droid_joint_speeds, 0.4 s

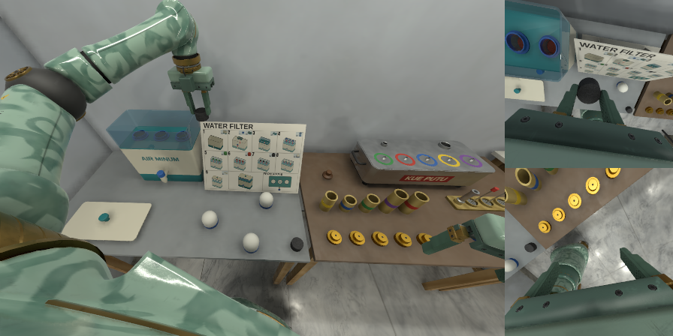R joints 94 72 -88 124 -126 110 -163, 385 -318 270, 0 0 -100, 0 -100 0, 110. L joints 99 56 -78 81 137 -130 89, 527 389 361, 1 -2 -100, 29 -96 2, 40. Torso joints 344. Base. Head 24 48. Camera 136 32 639, 61 27 -74, 41 -91 0

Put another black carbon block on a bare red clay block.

[0.00, 0.00, 0.00, 0.00, 0.00, 0.00, 0.00, 0.00, 0.28, 0.00, 0.02, -0.78, 0.16, -0.48, -0.48, 0.72, 0.000, 0.000, 0.000, 0.000, 0.00, 0.00]
